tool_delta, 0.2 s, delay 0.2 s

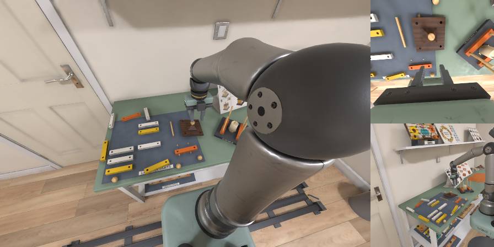R 56 427 403, 0 100 -10, 98 2 22, 37. Base. Camera 588, 0 75 66, 100 0 0

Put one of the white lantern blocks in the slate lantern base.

R500384519492501443500
